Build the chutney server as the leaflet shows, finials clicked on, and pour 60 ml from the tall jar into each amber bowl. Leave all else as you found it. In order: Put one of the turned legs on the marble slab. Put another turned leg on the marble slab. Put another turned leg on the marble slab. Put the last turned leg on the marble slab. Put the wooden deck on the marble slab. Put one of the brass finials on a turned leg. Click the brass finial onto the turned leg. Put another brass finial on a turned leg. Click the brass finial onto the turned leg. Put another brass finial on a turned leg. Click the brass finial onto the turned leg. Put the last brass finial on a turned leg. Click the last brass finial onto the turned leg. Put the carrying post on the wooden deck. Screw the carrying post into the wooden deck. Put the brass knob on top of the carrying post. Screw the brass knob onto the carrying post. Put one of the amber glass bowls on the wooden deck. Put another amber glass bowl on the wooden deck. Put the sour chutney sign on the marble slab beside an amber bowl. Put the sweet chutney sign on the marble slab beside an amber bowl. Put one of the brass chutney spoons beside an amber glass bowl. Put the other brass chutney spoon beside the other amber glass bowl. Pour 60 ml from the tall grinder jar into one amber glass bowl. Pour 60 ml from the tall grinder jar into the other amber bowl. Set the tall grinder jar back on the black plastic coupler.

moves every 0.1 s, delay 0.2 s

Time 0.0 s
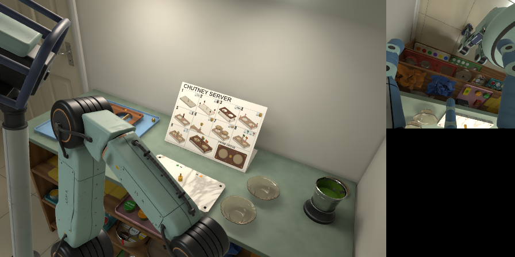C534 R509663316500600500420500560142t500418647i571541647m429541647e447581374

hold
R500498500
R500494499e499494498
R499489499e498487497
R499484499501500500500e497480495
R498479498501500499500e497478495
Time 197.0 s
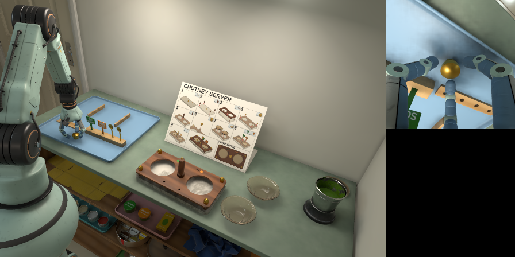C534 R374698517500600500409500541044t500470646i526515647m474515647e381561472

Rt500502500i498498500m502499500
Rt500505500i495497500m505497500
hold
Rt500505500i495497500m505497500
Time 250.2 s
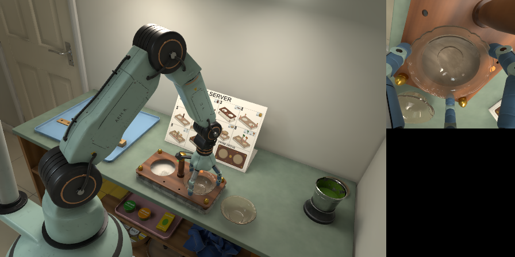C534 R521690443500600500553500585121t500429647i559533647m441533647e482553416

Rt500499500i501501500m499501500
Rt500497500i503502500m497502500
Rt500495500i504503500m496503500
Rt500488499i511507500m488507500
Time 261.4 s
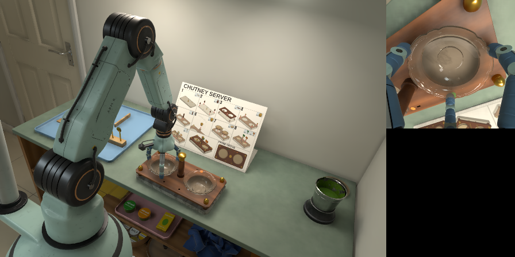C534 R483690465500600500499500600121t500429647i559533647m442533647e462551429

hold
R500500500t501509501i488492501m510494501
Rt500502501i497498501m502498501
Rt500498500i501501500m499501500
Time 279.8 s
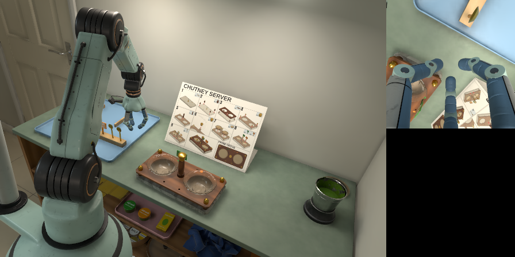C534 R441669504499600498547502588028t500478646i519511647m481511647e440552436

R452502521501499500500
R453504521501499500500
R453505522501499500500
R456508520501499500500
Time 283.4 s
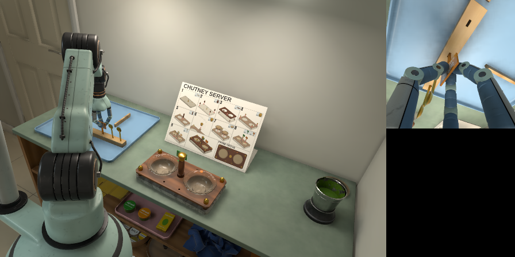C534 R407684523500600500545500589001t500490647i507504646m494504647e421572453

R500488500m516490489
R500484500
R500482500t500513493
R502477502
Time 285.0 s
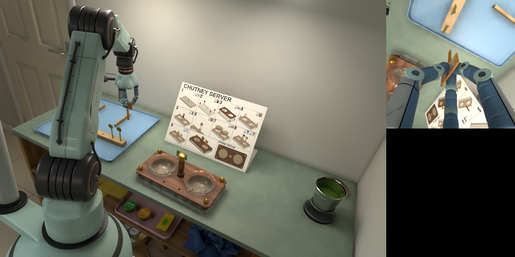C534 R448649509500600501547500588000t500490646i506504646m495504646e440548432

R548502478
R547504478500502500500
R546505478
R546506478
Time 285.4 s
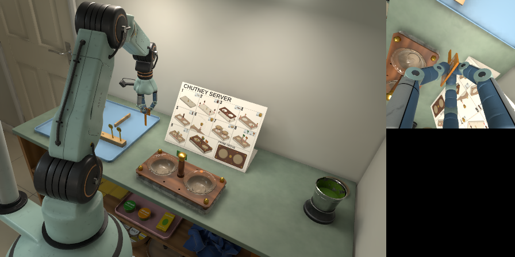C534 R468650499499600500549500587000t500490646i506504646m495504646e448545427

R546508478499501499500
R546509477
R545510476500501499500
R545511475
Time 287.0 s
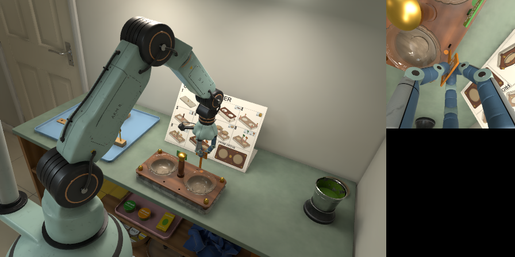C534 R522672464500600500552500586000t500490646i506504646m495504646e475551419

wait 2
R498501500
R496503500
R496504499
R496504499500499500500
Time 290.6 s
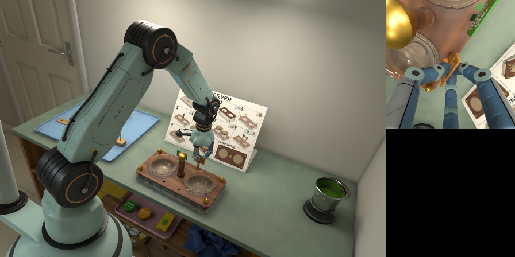C534 R520679464500600500551500586000t500490646i506504646m495504646e477554422

R500506500
R500506500
R500505500
R500505500
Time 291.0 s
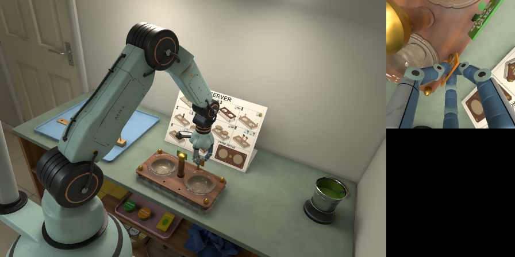C534 R520682464500600500551500586000t500490646i506504646m495504646e478555423

hold
R500500500
hold
hold
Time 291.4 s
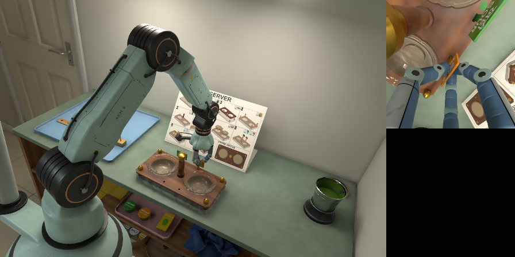C534 R520683464500600500551500586000t500490646i506504646m495504646e478555424

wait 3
Rt500509495i488493492m512492492
Rt500503499i496497498m504497498
R500500500500501501500t500499500i501500500m499501500
Rt500497500i503502500m497502500
R500501500500500500500t500495500i504502500m496502500
Rt500487500i511506500m488506500
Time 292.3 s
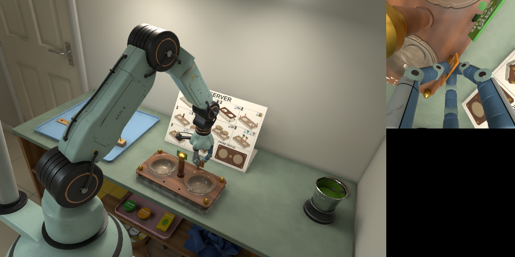C534 R520683464500600500552500586004t500488647i508505647m493505647e478556424

Rt500489500
Rt500494500
hold
hold
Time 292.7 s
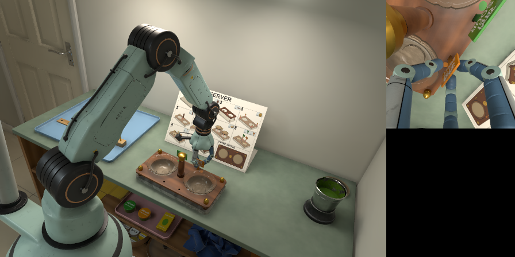C534 R520683464500600500552500586026t500477647i517510646m483510647e478556424

R500499500t500501500i501500500m499500500
R500493500
R500487500
R500483500
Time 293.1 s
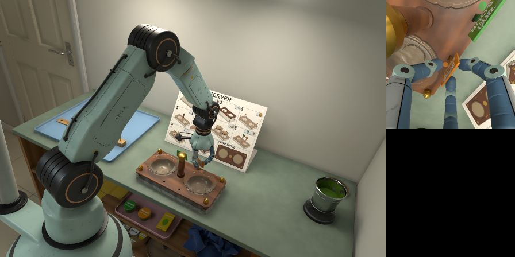C534 R520681464500600500552500586028t500478647i519511647m481511647e478555423

R499482501
R493478504
R484476508
R470478513500499500500
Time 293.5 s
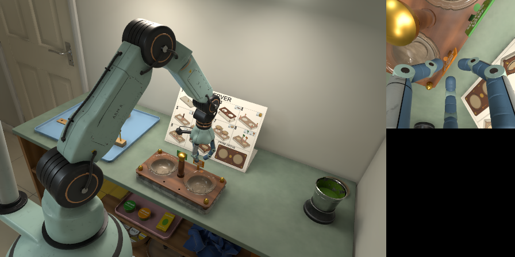C534 R519674464500600500552500586028t500478647i519511647m481511647e474551420

R458482519
R452487523499499500500
R451492524
R451495523500499501500
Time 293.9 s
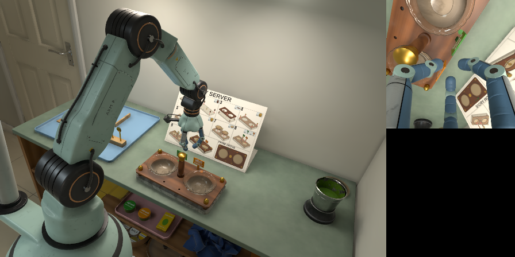C534 R500666474501600499550500586028t500478647i519511647m481511647e464546420

R451496523
R451498523500499501500
R451500523500498501500
R451501523
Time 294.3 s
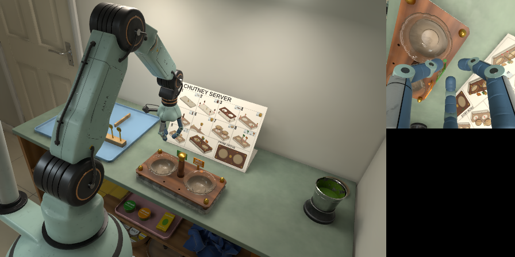C534 R481664483500600499549500587028t500478647i519511647m481511647e455545423

R451502524501499500500
R450502524501499500500
R450503523
R451504523500499501500
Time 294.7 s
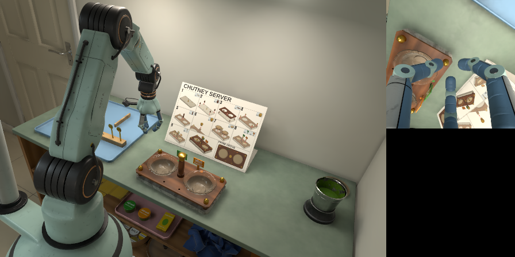C534 R460665494501600500548500588028t500478647i519511647m481511647e447546429

R451504523
R451506523501498501500
R451507523
R454508522
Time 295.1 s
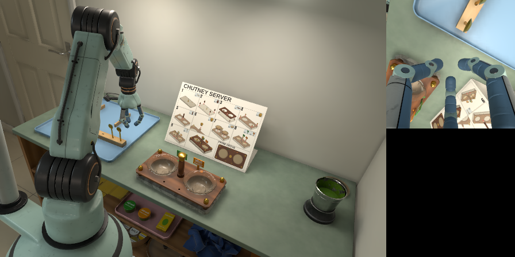C534 R436667506500600500546500589028t500478647i519511647m481511647e438551436

R458508520500499500500
R468509515
R481508509
R492505504
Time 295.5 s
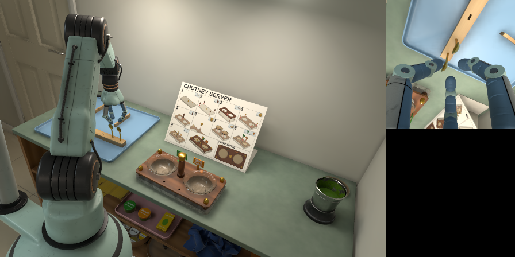C534 R421670513501600500545500589028t500478647i519511647m481511647e429558443

hold
hold
R500500500
R500501500
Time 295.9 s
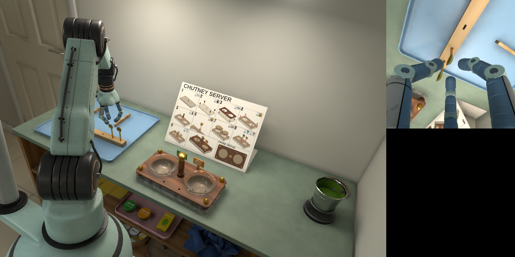C534 R419672514500600500545500589028t500478647i519511647m481511647e428559444

R500505501
R501510501500499501500
R501513501
R500514500
R500513500
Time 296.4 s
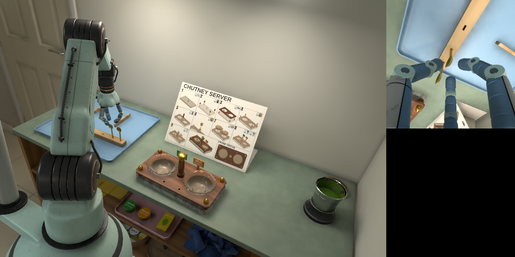C534 R419675515500600500544500590028t500478647i519511647m481511647e429561446

R500511500
R500506500
hold
hold
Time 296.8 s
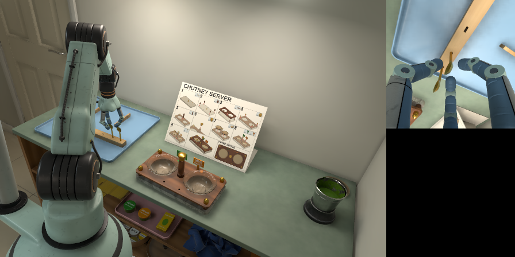C534 R419680515499600500544500590028t500478647i519511647m481511647e428563447

hold
Rt500505500i496497500m505497500
hold
Rt500505500i496498500
Rt500505500i495498500m505497500
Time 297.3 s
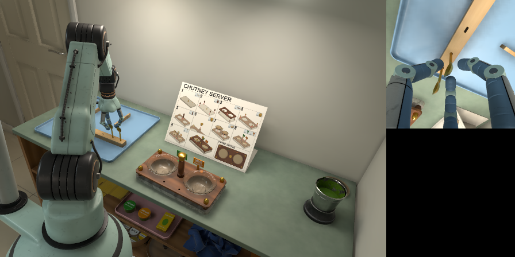C534 R419680515499600500544500590020t500482647i516509647m485509647e428563447

Rt500505500i495498500m505497500
Rt500505500i495497500m505497500
Rt500505500i495497500m505497500
Rt500505500i495497500m505497500
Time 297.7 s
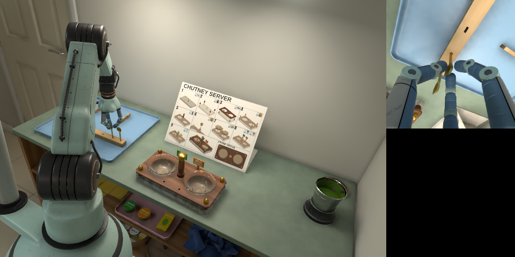C534 R419680515499600500544500590010t500487647i512507647m489506647e428563447

Rt500503498i496497497m505497497
Rt500508495i490494493m510494493
Rt500512492i485490489m516490488
Rt500510495i492494495m509492493
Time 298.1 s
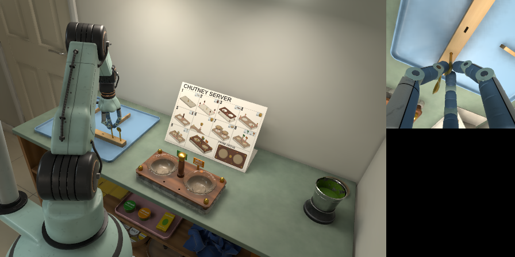C534 R419680515499600500544500590004t500488646i507505645m493506646e428563447

R500496500i494495496
R500490500i495495497
R500485500m508492494
R500483500
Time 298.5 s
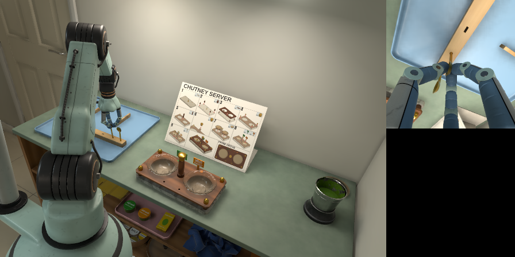C534 R419677515499600500544500590003t500489646i507505645m493506646e428562446

R500483496
R501483488i495494496m507491494
R507483477
R516484466500501500500
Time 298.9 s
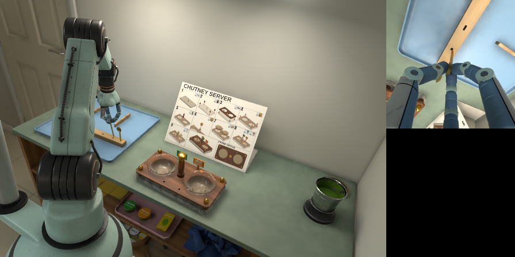C534 R419671513499600500544500590003t500489646i507505645m493505646e429557442

R525485460t500511494m507490494
R530488459499502500500
R532491460t500512494i494493496m509489493
R534493461499501499500t500513493i492492495m510488492
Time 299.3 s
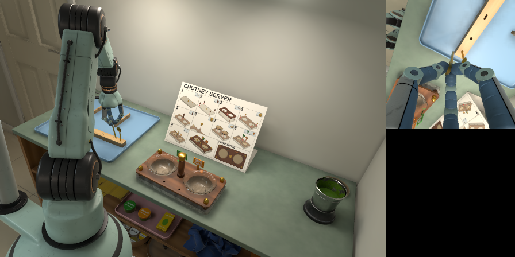C534 R428664496499600501546500589003t500488646i507505645m493505646e434546430

R536493461499502499500t500514492i492492494m511488491
R536494461
R536495462500502500500m511488491
R537497464
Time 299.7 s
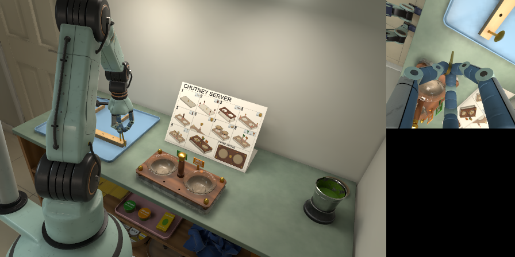C534 R443661479499600500548500588002t500489646i506504645m493505646e440538417

R539498464499501499500
R539499464499502499500i494492495m510487491
R539499465
R540500466499502500500
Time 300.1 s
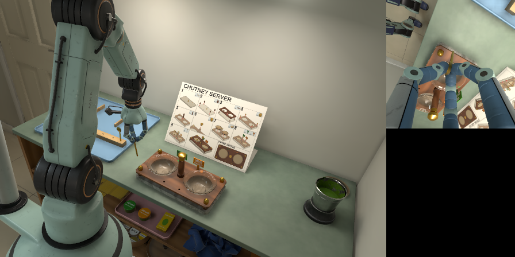C534 R461660461499600501550500587002t500488646i506504645m493504646e444534406

R542503467
R543506470
R540508477500501499500
R533511486
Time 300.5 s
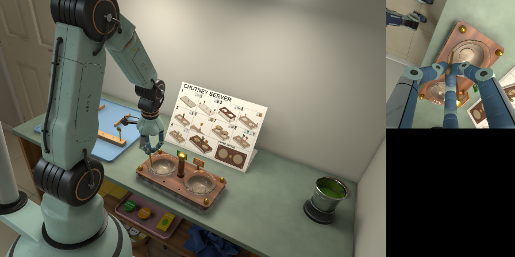C534 R478662447499600501551500586002t500488646i506504645m493504645e448532400

R522514494499501499500i495492496
R511514499
R503510501t500513493i498494498m507488493
R501505501t500511494i500495499m505491495
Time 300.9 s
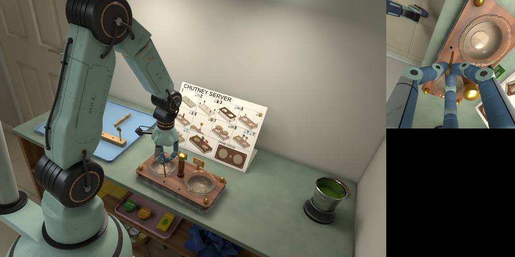C534 R486667444499600500552500585002t500488646i507504645m493504645e454535403

hold
Rt500512493
Rt500514492
hold
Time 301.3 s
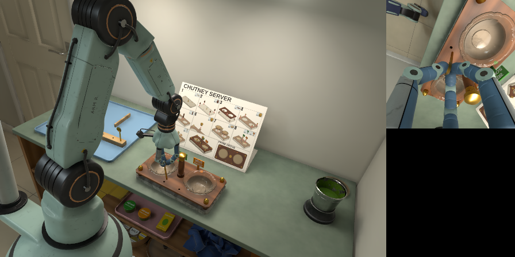C534 R486668444500600500552500585003t500488646i507504645m493504645e455535404

Rt499513493
R501500501500503502500
R502500501499506504500
R504501501498509506500
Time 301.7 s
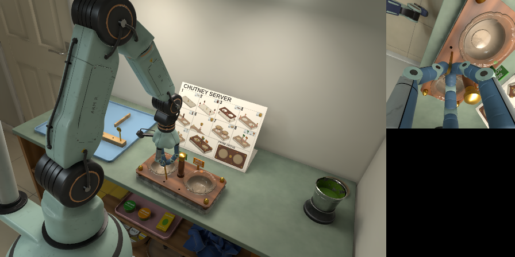C534 R486668444498600500555501584003t500488646i507504645m493504646e455535404

R505502501497511508500
R504502501498510507500
R503501500499507505500
R501500500499504502500
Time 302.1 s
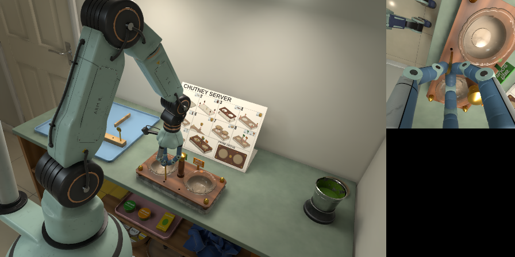C534 R488669444488599498566510575003t500488646i507504645m493504646e459537407

hold
R500500500
hold
hold
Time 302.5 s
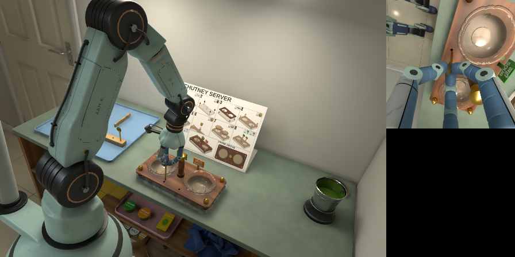C534 R488669444487599497567511573003t500488646i507504645m493504646e460538407

R498501500500499500500
R496503499
R496503499500499500500
R498502500
R500503500
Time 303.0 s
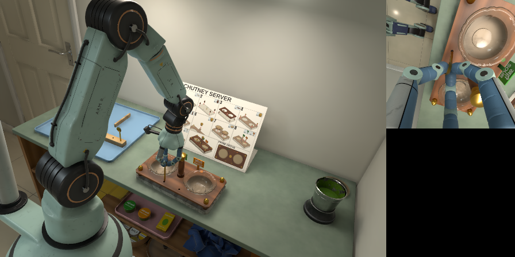C534 R487670444487599497566511574003t500488646i507504645m493504646e460538408

R500504500
R500505500
R500505500
R500506500
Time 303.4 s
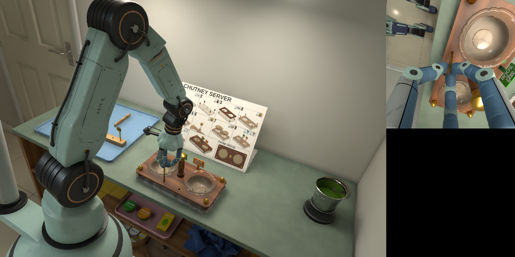C534 R487672444487599497566511574003t500488646i507504645m493504646e461539409

R500506500
R500505500
R500505500501500501500
R500506500
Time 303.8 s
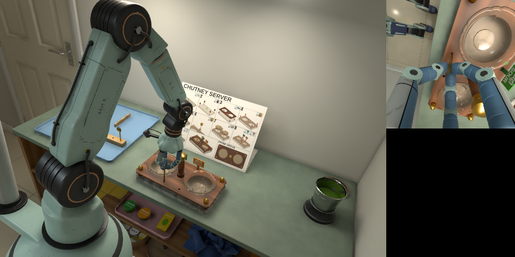C534 R487674444487599497566511574003t500488646i507504645m493504646e462540410

R500506499
R500506500
R500505500
R500505500
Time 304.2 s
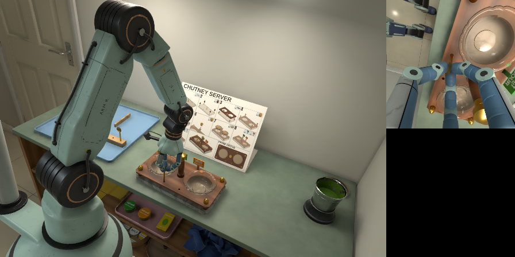C534 R487676444486599498566511574003t500488646i507504645m493504646e464541412

R500506500
R500506500
R500506500
R500505500
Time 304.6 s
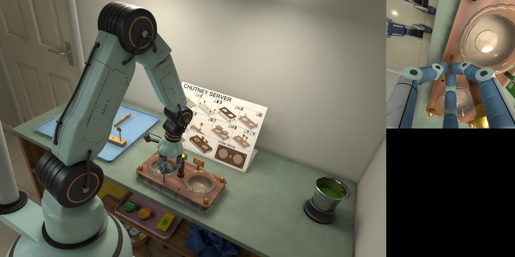C534 R487679444486599498566511574003t500488646i507504645m493504646e465542413

R500500500t499512494i499494498
Ri497493497m506490495
Rt499514493
Ri498494497
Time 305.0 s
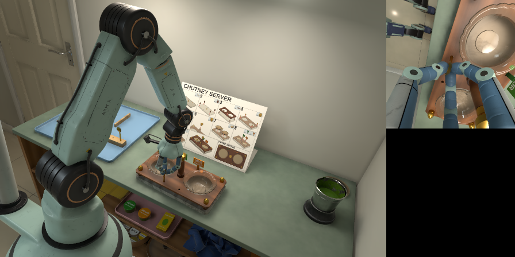C534 R487679444486599498566511574003t500488646i507504645m493504645e465542413

Ri498494498
hold
Rt500512493i498495498m506493495
Rt500505497i499497499m502496498
Rt500499500i501500500m499500500
Rt500497500i502501500m497501500
Rt500496500i504502500m496502500
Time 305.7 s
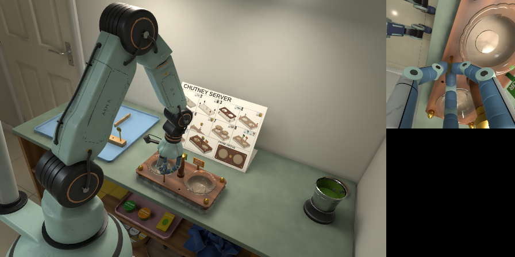C534 R487679444486599498566511574004t500488646i508504645m493505645e465542413

Rt500491500i510506501m489506501
Ri510506501
Rt500495500
hold
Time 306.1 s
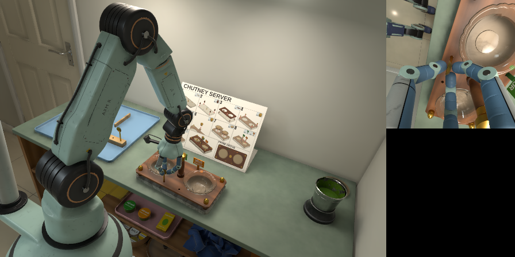C534 R487679444486599498566511574017t500481646i513508646m487508646e465542413

hold
hold
R500495500
R500489500
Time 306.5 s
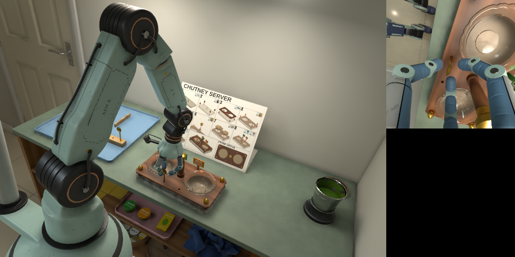C534 R487679444486599498566511574028t500478646i519511646m481511647e465542413

R500484500
R500483500
R496484505
R489486511500499500500
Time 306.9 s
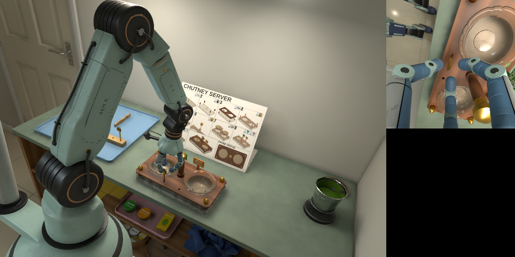C534 R487673444486599498566511574028t500478646i519511646m481511647e462539410

R479488522500498499500
R471491531500497498500
R466494537500495498500
R464496538501495498500
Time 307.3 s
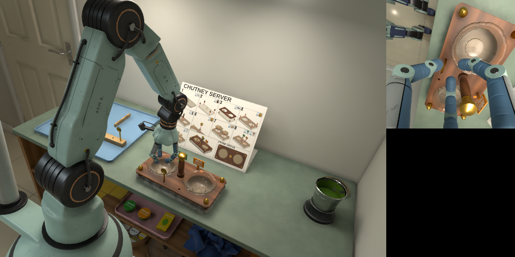C534 R477668455488599497564509577028t500478646i519511646m481511647e456538410

R464498539501495498500
R463499539501495498500
R463500539501495498500
R463500538502495498500
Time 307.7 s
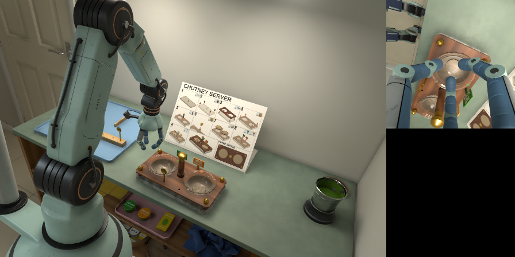C534 R464667470492600497558507581028t500478646i519511646m481511647e450540417

R463501538502495498500
R464502539502495498500
R463503540501495498500
R464504538501495498500
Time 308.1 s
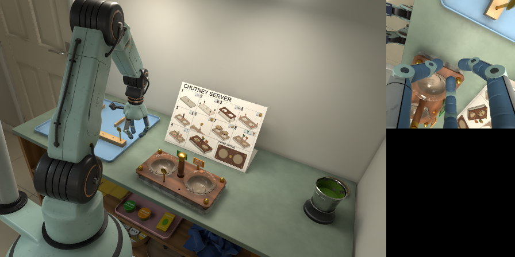C534 R448667488496600498552503585028t500478646i519511646m481511647e443545427

R465505537502495498500
R467506535502496499500
R475507527501497499500
R483508518
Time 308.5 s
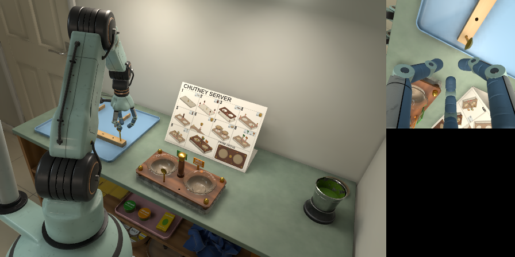C534 R434669504499600499546501589028t500478646i519511646m481511647e436552437

R492505509501499500500
R498502503
hold
R500500499
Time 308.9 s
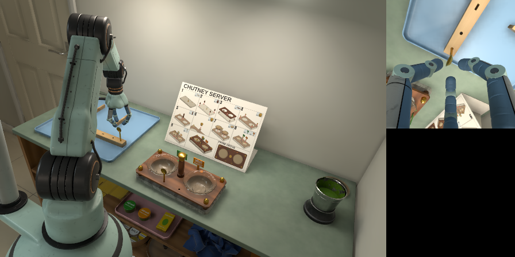C534 R429672510500600500545500589028t500478646i519511646m481511647e433556441

hold
R501504500
R502509500
R502512501
R501514501
